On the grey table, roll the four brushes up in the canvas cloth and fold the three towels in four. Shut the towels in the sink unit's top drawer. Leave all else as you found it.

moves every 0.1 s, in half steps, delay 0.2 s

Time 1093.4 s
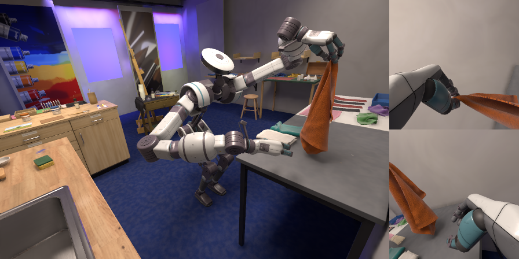C524 R597618431565547560570493429040t521528653i530588654m506588654e435616451 L660522461565576493471533590000t523454654i532436655m505442653e672529581

R504508496517508491500 L492498503494486506500
L498498502
hold
hold
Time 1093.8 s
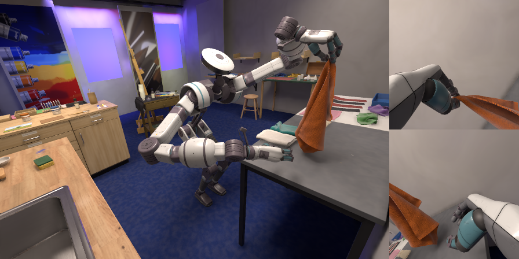C524 R599620430572531562565500424040t521528653i530588654m506588654e435620453 L658522461560580496457537582000t523454654i532436655m505442653e670528578

L500500500
hold
hold
L498500502500500502500
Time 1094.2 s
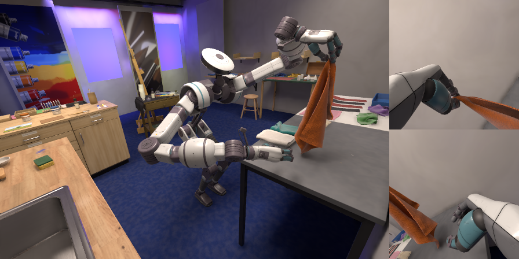C524 R599620430572531562565500424040t521528653i530588654m506588654e434620453 L658522461560580496456537582000t523454654i532436655m505442653e670528578

hold
hold
hold
hold
